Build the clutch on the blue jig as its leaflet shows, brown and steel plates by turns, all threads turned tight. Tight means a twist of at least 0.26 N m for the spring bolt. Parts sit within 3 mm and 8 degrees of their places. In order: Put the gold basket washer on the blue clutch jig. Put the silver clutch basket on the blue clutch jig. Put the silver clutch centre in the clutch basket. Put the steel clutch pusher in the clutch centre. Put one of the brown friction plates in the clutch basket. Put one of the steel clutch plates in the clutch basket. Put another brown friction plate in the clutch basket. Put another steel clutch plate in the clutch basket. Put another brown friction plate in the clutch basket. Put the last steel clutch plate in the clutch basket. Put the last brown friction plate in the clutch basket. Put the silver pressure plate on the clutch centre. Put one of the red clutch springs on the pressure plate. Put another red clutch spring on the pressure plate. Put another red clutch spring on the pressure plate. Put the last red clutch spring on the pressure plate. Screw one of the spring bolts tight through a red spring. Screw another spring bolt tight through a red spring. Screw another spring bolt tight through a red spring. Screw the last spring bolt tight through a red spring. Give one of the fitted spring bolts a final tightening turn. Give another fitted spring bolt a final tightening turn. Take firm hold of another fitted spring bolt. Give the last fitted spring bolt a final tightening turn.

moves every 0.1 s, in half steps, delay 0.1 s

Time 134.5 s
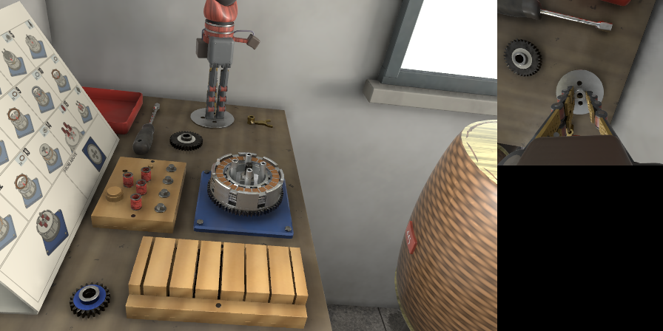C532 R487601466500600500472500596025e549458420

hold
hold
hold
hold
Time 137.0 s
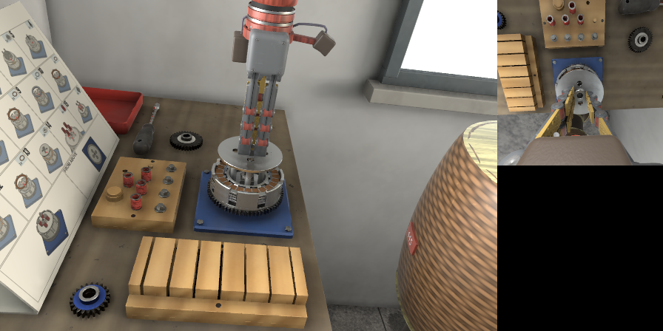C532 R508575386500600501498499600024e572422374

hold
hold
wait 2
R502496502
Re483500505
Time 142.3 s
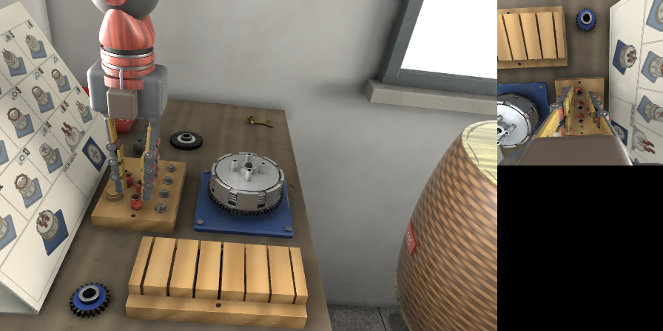C532 R465590369500600500400500498028e541446367

R502512502
R504510503
R504508501
R502502500
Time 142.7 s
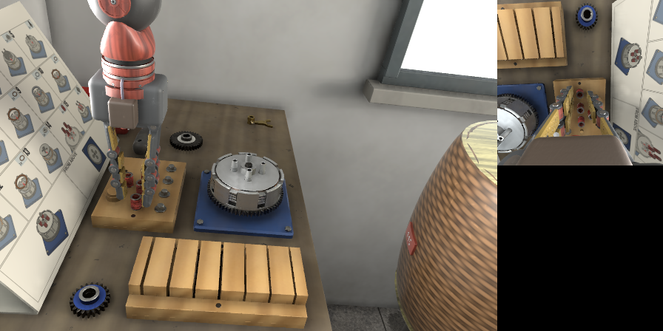C532 R465593369500600500400500498028e539448367

R502500500
hold
R502496502500500500480
hold
hold
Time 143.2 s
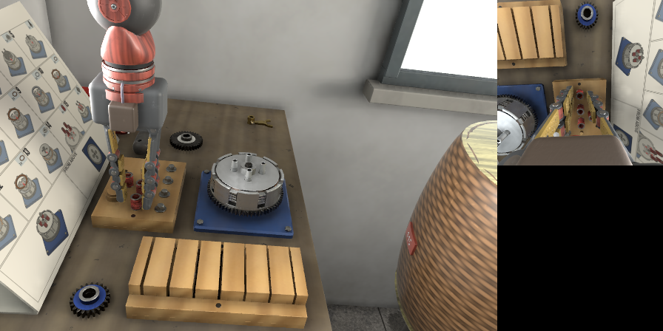C532 R465594369500600500400500498028e539448367

R504496501
hold
hold
hold
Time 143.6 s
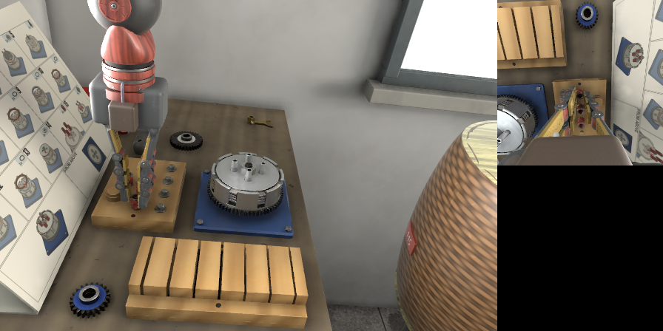C532 R465594369500600500400500498015e539448367

hold
hold
hold
hold
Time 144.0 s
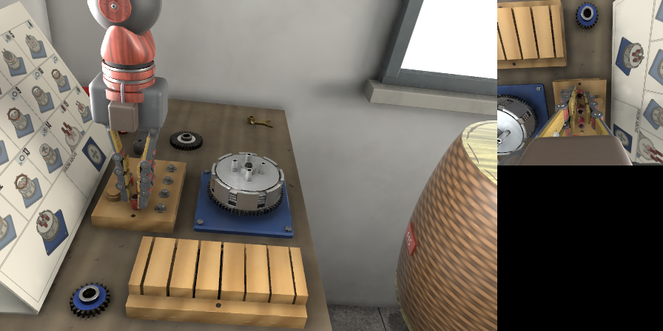C532 R465594369500600500400500498015e539448367

hold
R502482502
R502468502
R502458500
R508460501
R529456507
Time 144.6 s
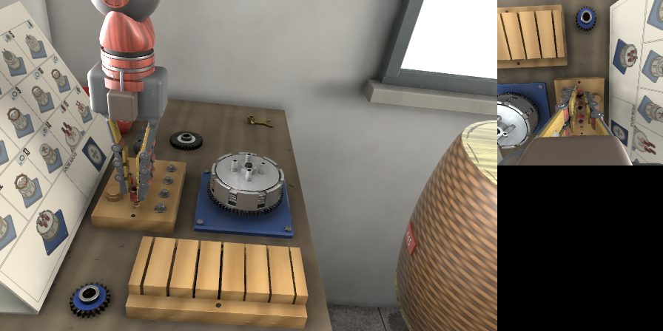C532 R465588369499600500400499498015e542444367

R558452515
R591446523
R615442529498500498500
R626456531
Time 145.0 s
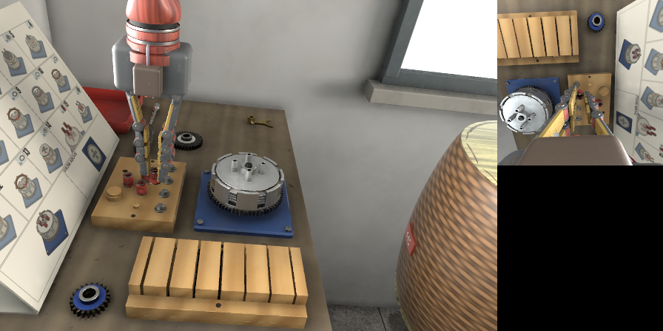C532 R478579372499600500400499498015e556431369

R624474531
R609492528
R585496522
R562500516
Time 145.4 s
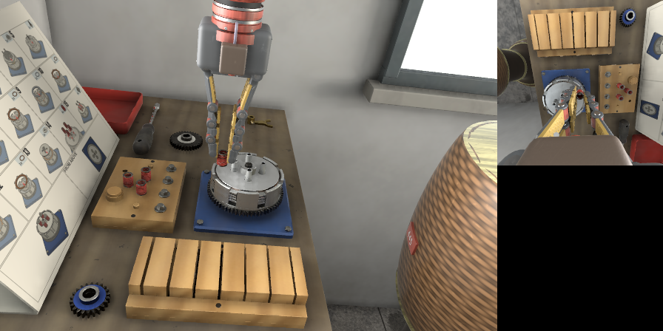C532 R501574378499600499400499498015e570423371

R539498511
R521498506
hold
hold
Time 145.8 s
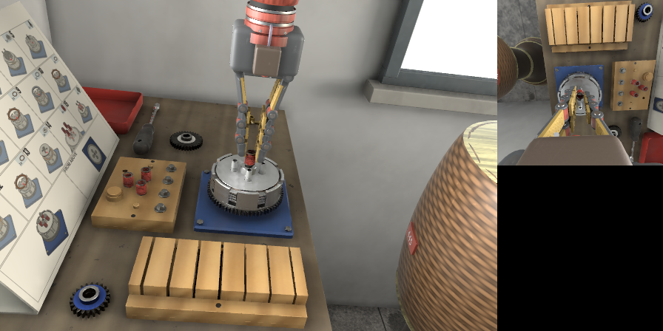C532 R508574379500600500400500498015e573421372

hold
R502504502
R501512504
R501514504
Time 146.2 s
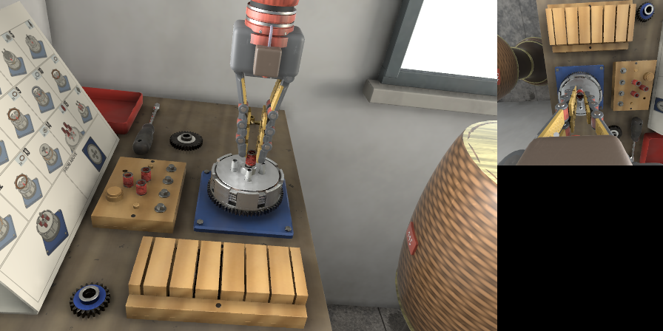C532 R508575379500600500400500498015e571422372

R502510502
R502508502
R502508500
hold
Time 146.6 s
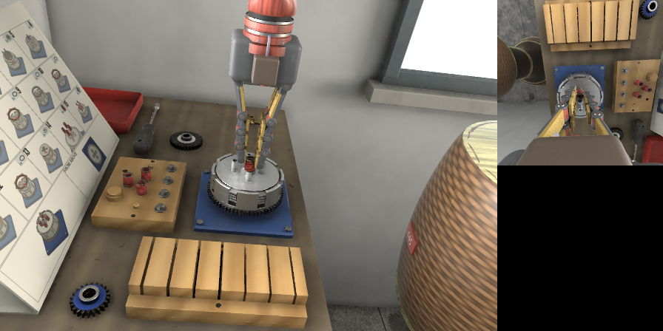C532 R508578380500600500400500498015e570424372

R502500502
hold
hold
R502498502
R502500502
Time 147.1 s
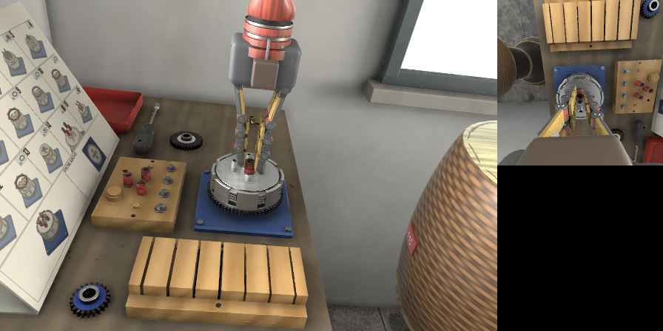C532 R508579380500600500400500498015e569424372

R502502502
R502502502
R502502502
hold
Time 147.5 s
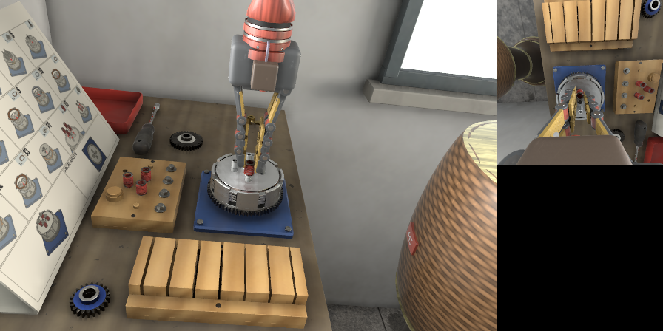C532 R508579380501600500400501498015e569424372

R502500502
R502500502502500500510
hold
hold
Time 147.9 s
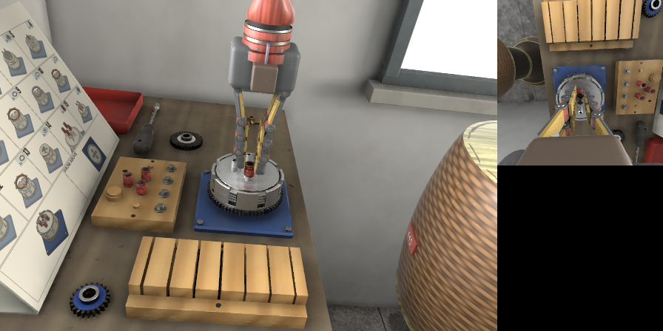C532 R508580380501600500400501498015e568425372

R502498502
hold
hold
Re489496504
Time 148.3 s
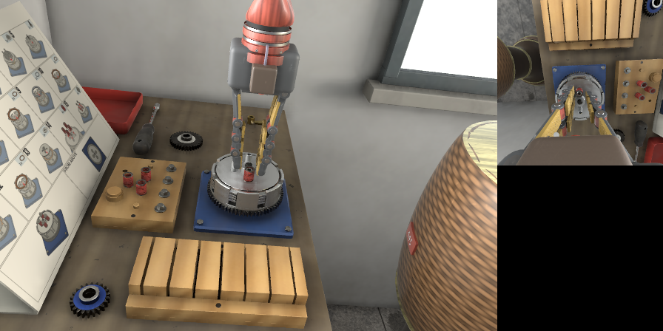C532 R508580380501600500400501498025e568425372

hold
hold
hold
hold
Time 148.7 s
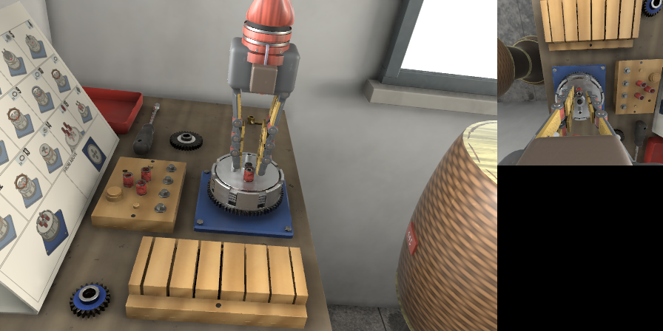C532 R508580380500600500400500498025e568424372

hold
R504498501
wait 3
R504486503
R498478502500500502503
R473478501500498502500
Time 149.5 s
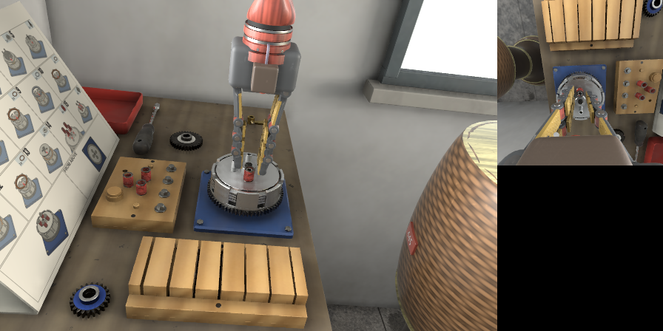C532 R508579380501600500400501498025e568424372

R441486499498496500500
R403494498498492500500
R376502498500488500500
R372514497500488502500
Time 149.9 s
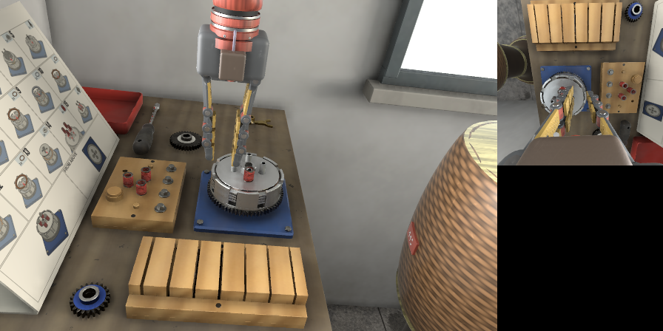C532 R494577379500600500400500494028e563426372

R385524497500490502500
R407532499500492502500
R427530499500494502500
R453524500499496504500
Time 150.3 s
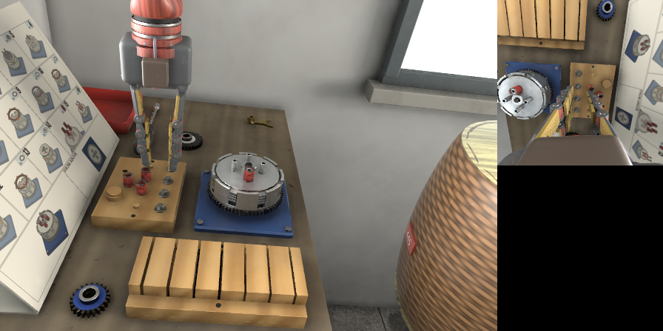C532 R471583379501600500401501487028e547438372

R471512501499496504500
R487504502
hold
hold
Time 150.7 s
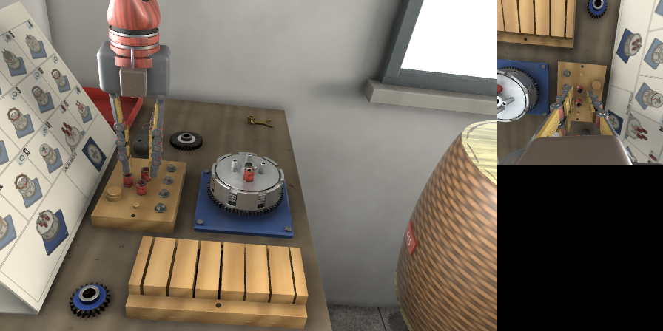C532 R465587378500600499401500484028e542444372

hold
R502502500500504500500
R502508500502506500500
R502512500502506500500
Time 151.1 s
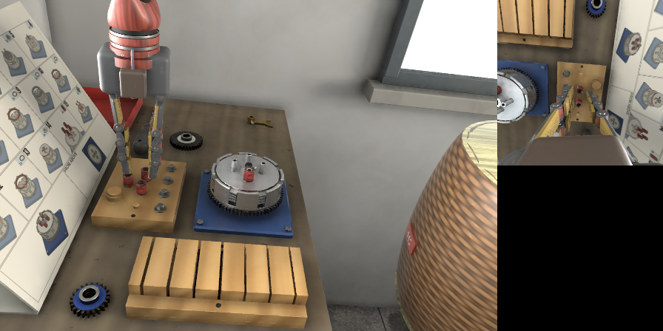C532 R465588378500600500401500487028e541445372

R502510500500506502500
R502510502
R504512503
R504512503
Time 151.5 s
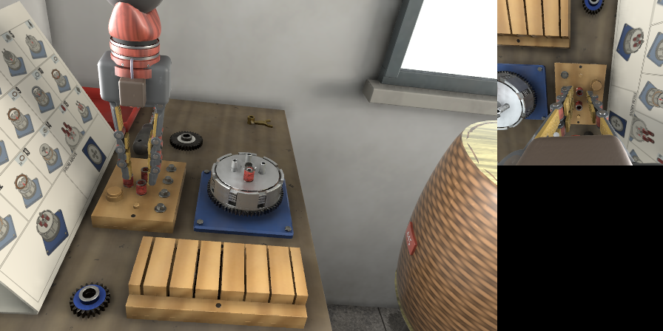C532 R465591378499600500401499489028e540446372

R502512500
R502510500
R502510500
R502504502500500500500
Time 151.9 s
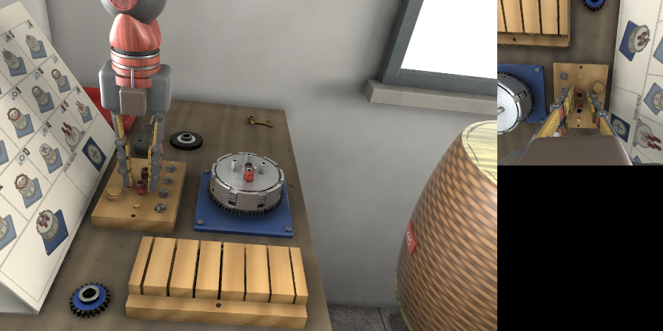C532 R465593378500600500401500489028e539448372

hold
hold
R504496501500500500480
hold
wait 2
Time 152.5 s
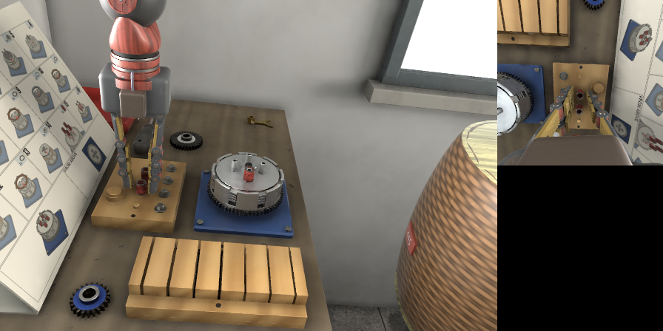C532 R465594378500600500401500489028e539448372

hold
hold
hold
hold
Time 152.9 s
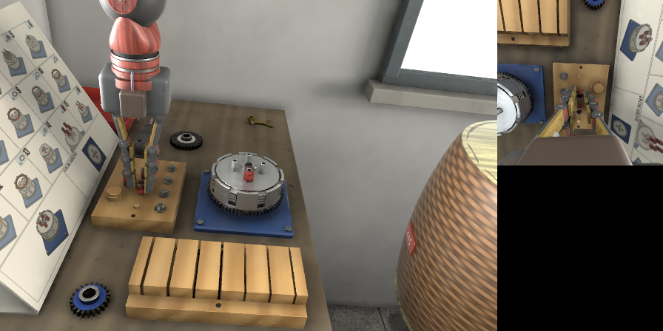C532 R465594378500600500401500489015e539448372

hold
hold
hold
hold
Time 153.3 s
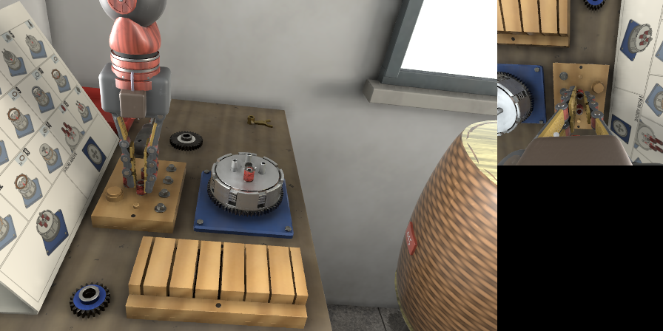C532 R465594378500600500401500489015e539448372

R502482502
R502466500
R502456500
R510458502
R531454510500502500500
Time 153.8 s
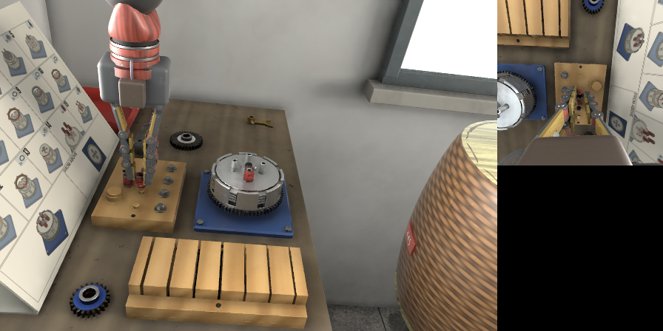C532 R465588378500600500401500489015e542444372

R557448521
R592442531500504500500
R615440535500506498500
R627458538500508498500
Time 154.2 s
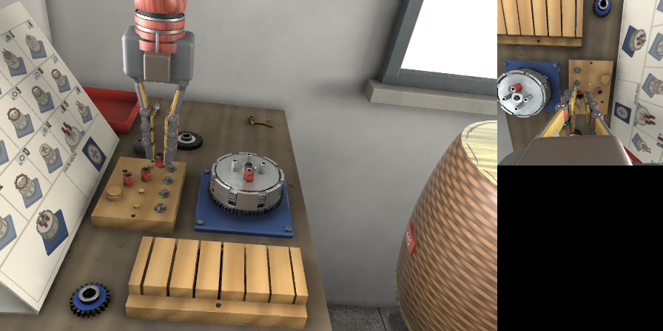C532 R475579382499600500400499491015e551435373

R625480539500508498500
R608498534499506496500
R584500528501504496500
R560500519500504498500
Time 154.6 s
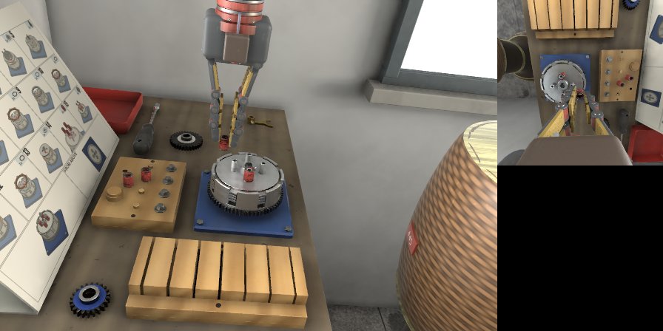C532 R499574389499600500400499496015e568424376

R541498512
R521496506
R510498502500500498500
hold
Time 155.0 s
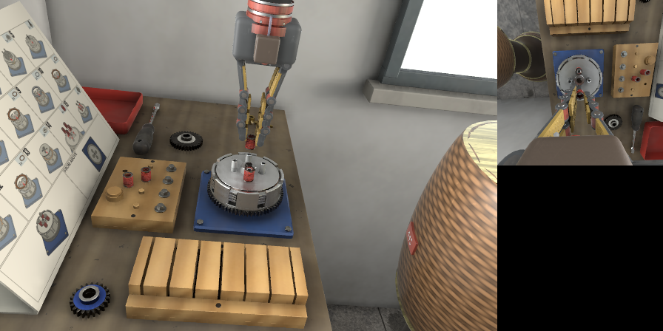C532 R508574392499600500400499498015e573422377

hold
hold
hold
R500504500
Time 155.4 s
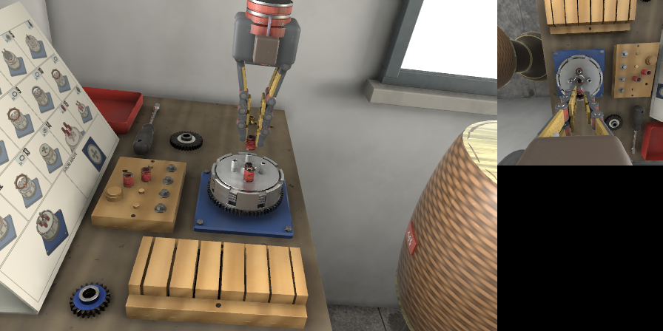C532 R508574391500600500400500498015e572422377

R498512500
R498516500
R500512500
R504510501
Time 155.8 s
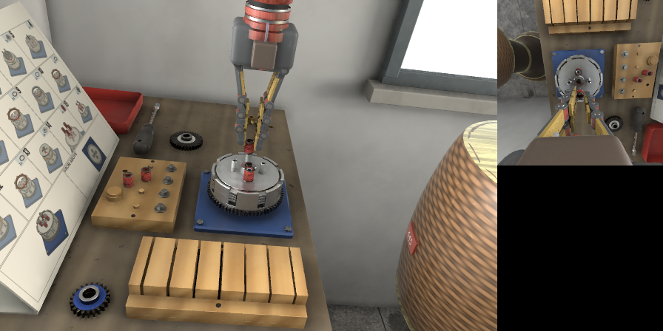C532 R507576391500600500400500498015e570423377

R504508501
hold
hold
R504502503
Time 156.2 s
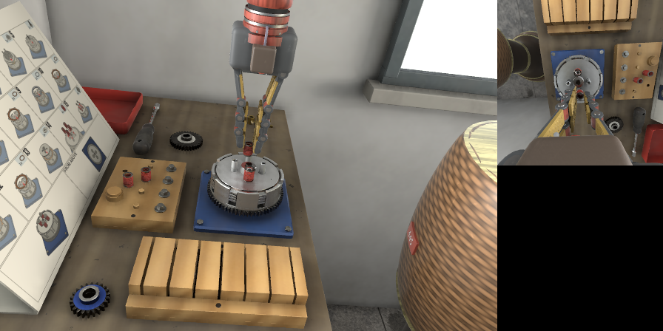C532 R507577391500600500400500498015e569424377

R504496503
hold
R504498501
hold
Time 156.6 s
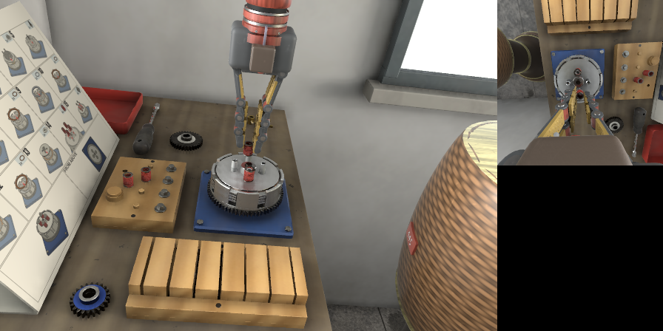C532 R507577391500600500400500498015e570424377

R506498499
hold
R504498501
R504498503
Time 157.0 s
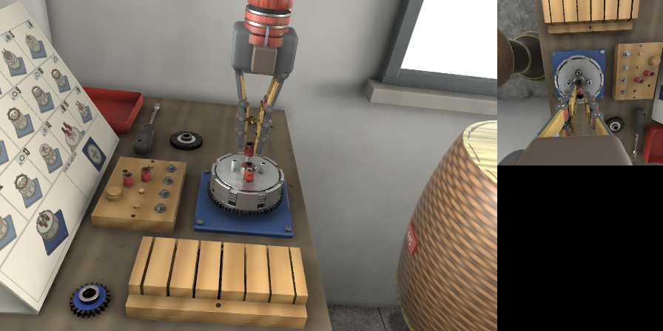C532 R508577391500600500400500498015e570424377

R501498504
hold
R499496504
R498496502
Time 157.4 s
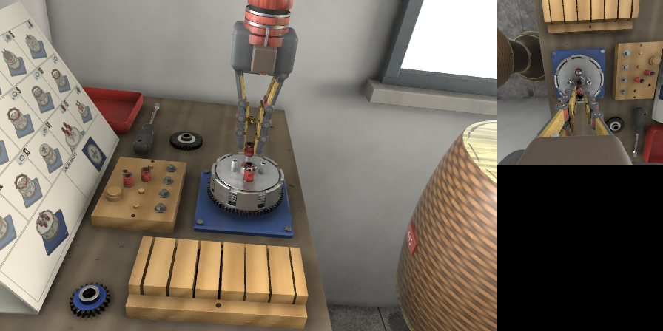C532 R508578391500600500400500498015e570424378

R498498500
R498498498
R501498496
R503498496
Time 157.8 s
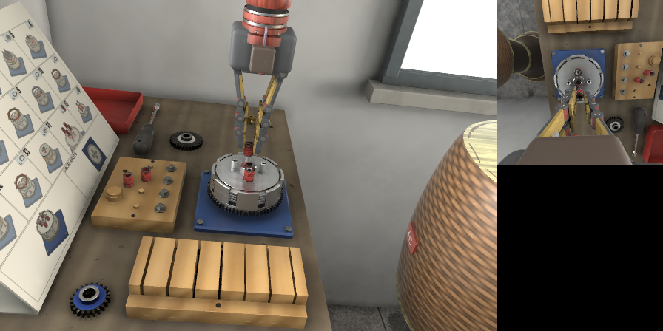C532 R507577391500600500400500498015e569424377

R505500497
R506500501
hold
R506500503
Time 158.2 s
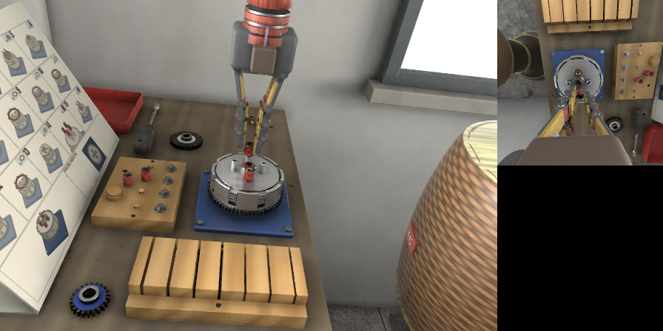C532 R508577391500600501400500498015e570424377

R503498505
R501498504
R497496504
R498496502
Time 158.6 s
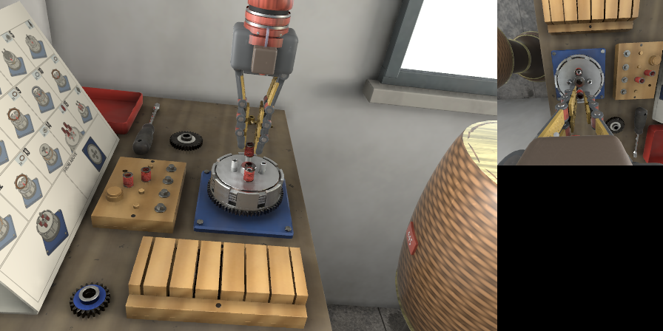C532 R508578391500600500400500498015e569424378

R498498500
R500500500
R502502500
R502502500
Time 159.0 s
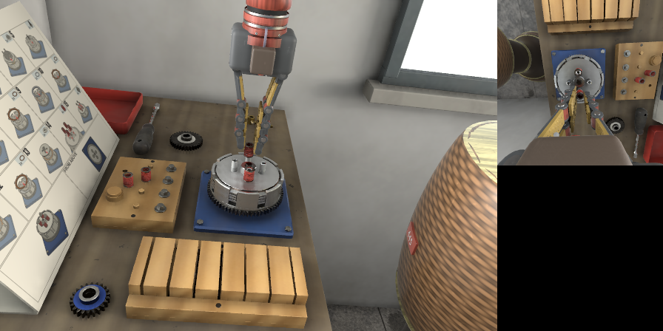C532 R508578391501600500400501498015e569424378

hold
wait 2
R502498500
R502500500
R502502500
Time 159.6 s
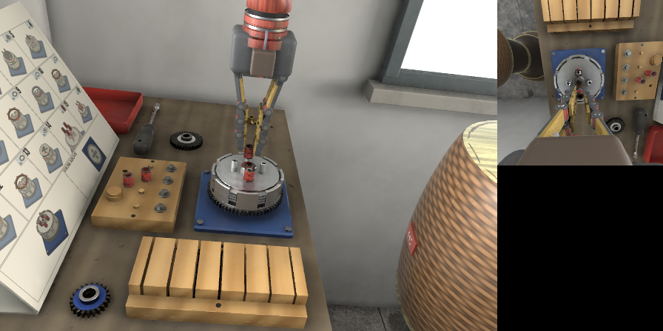C532 R508579391500600500400500498015e569425378

hold
R502500500
R502502500
hold
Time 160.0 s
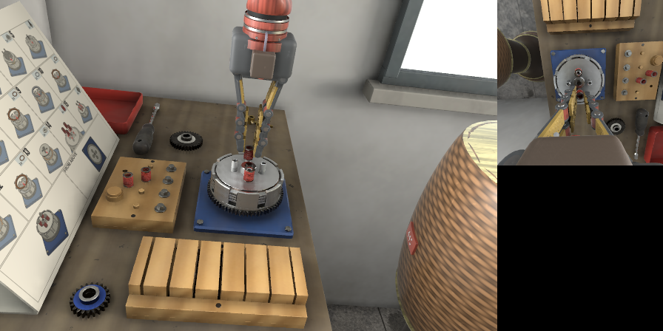C532 R508580391500600500400500498015e568425378

R502502500500500502510
hold
hold
hold
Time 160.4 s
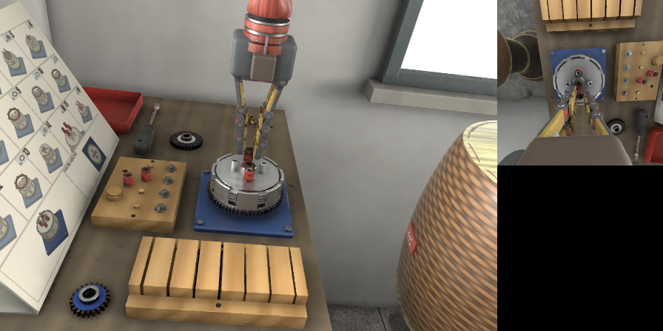C532 R508580391500600500400500498015e568425378

hold
hold
hold
hold
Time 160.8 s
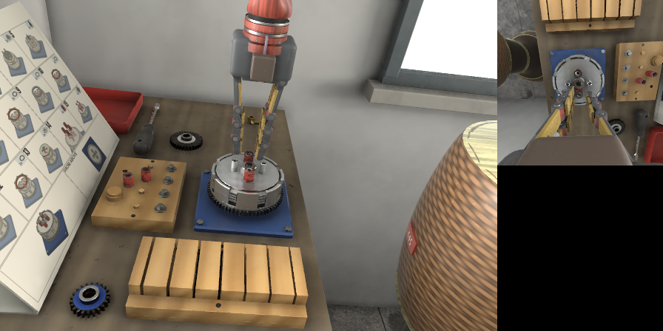C532 R508580391499600500400499498025e568425378

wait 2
R502488502
R498478502500500500503
R472478499
R442486495500502500500
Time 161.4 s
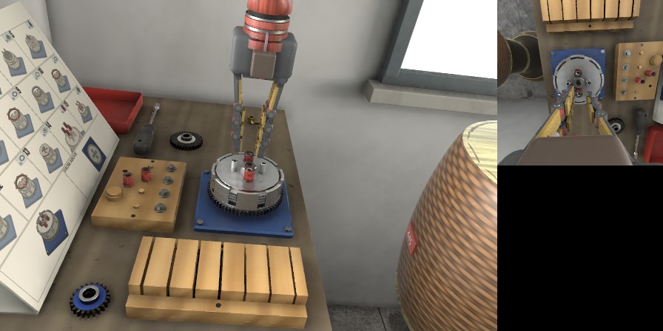C532 R507579391499600500400499498025e569424378

R404494492500504498500
R379500492
R374512491500504500500
R385526493
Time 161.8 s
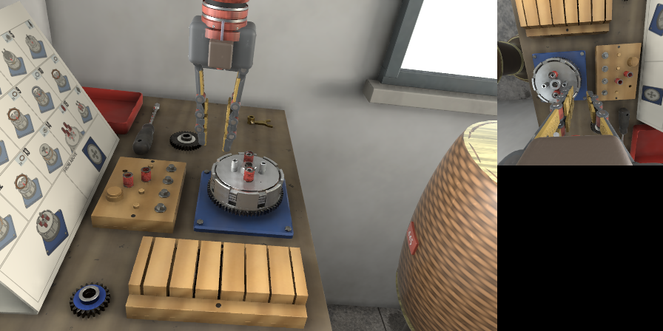C532 R489577390501600501400501499028e559430377

R406532493
R428532495500502502500
R452524497
R472514499499502504500
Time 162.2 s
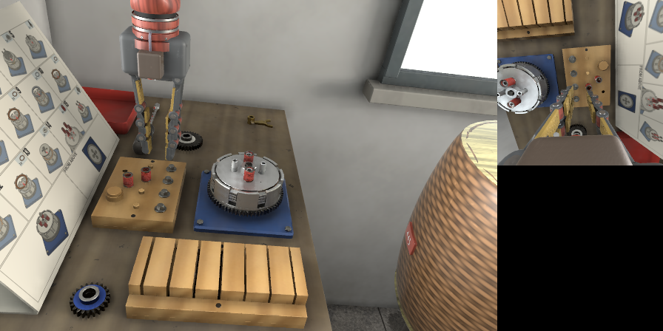C532 R467585388502600500400502502028e543444377

R488504500
R498498502
hold
hold
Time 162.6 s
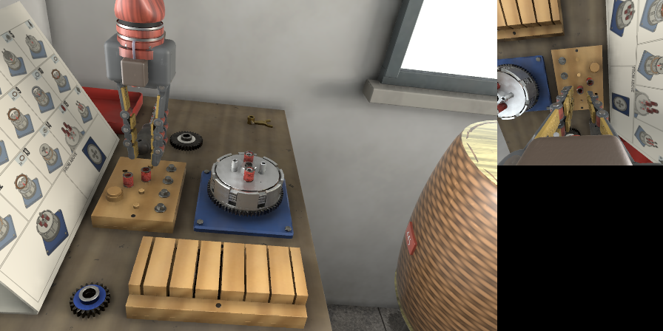C532 R464586388500600500400500502028e542445377

hold
hold
R504502501500498500500
R504508501500494500500
R504512501500492500500
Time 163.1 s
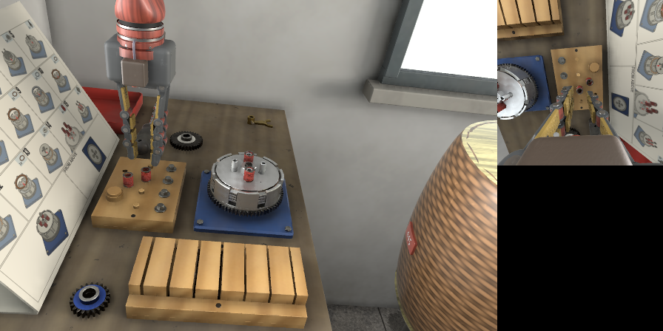C532 R464587388500600500400500500028e542446377

R502512502500494500500
R502512502
R502512500
R504512501
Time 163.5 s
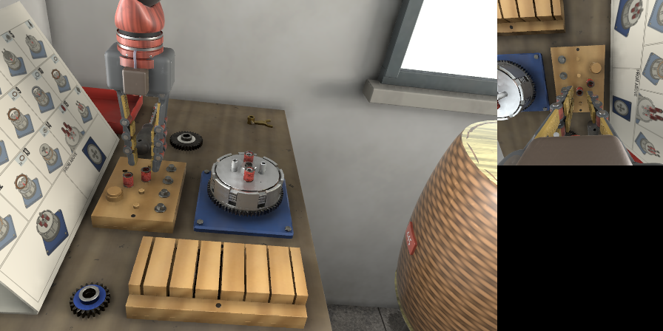C532 R464590388500600500400500498028e541447377

R504512501
R504512503
R502508502
R502504500
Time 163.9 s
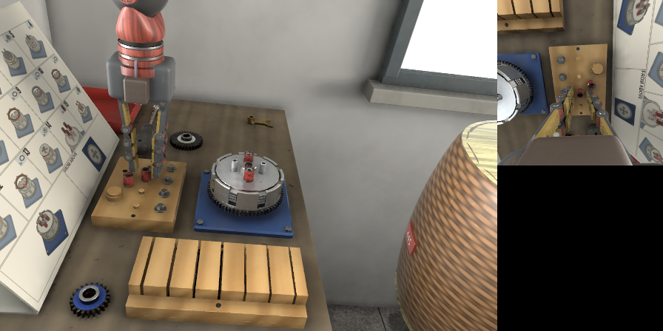C532 R464593388500600500400500498028e539449377

R502498500
hold
R502496502500500500480
Re487502502
hold
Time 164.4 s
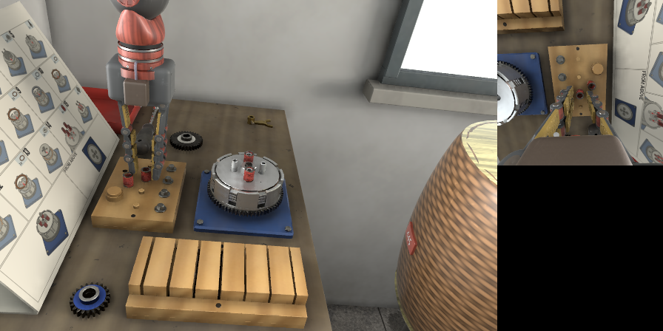C532 R464594388500600500400500498028e539449377

R504496501
R504496501
hold
hold
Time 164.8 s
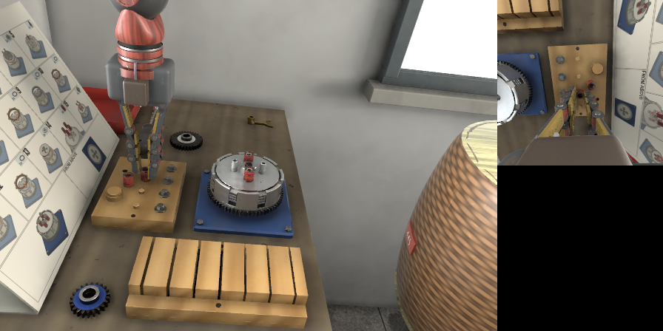C532 R464594388500600500400500498016e539449377

hold
hold
hold
hold
